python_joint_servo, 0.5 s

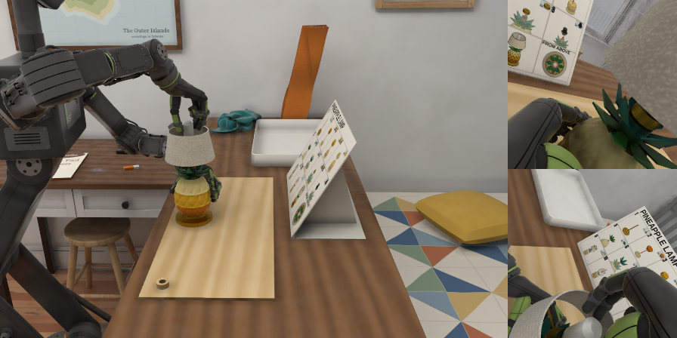R joints 125 57 -109 125 -88 55 -146, 421 -115 276, 1 0 -100, 80 60 1, 35, tips 15 21 124, 24 71 125, 6 72 125, -10 40 66, -22 39 59. L joints 30 21 -56 101 54 -29 59, 422 -108 89, -24 -91 -34, -97 26 0, 96, tips 15 10 124, 21 -103 125, 4 -101 125, -12 -100 122, -28 -98 106. Torso joints 464. Base. Camera 458 -1341 650, 10 92 -38, 99 -11 -1
right.servo_j([2.176, 0.997, -1.903, 2.175, -1.543, 0.958, -2.553])
right.gripper.move(0.035)
right.move_thumb(0.015, 0.021, 0.124)
right.move_index(0.024, 0.071, 0.125)
right.move_middle(0.006, 0.072, 0.125)
right.move_ring(-0.010, 0.040, 0.066)
right.move_little(-0.022, 0.039, 0.059)
left.servo_j([0.522, 0.364, -0.976, 1.762, 0.950, -0.498, 1.024])
left.gripper.move(0.096)
left.move_thumb(0.015, 0.010, 0.124)
left.move_index(0.021, -0.103, 0.125)
left.move_middle(0.004, -0.101, 0.125)
left.move_ring(-0.012, -0.100, 0.122)
left.move_little(-0.028, -0.098, 0.106)
torso.move(0.464)
base.move(0.000, 0.000, 0.000)

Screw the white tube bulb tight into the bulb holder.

right.servo_j([2.159, 1.005, -1.891, 2.156, -1.506, 0.947, -2.630])
right.gripper.move(0.034)
right.move_thumb(0.015, 0.023, 0.124)
right.move_index(0.024, 0.070, 0.125)
right.move_middle(0.006, 0.070, 0.125)
right.move_little(-0.021, 0.039, 0.059)
left.servo_j([0.520, 0.360, -0.978, 1.758, 0.949, -0.496, 1.023])
left.gripper.move(0.082)
left.move_thumb(0.013, -0.003, 0.126)
left.move_index(0.020, -0.100, 0.126)
left.move_middle(0.004, -0.097, 0.126)
left.move_ring(-0.012, -0.098, 0.122)
left.move_little(-0.028, -0.098, 0.105)
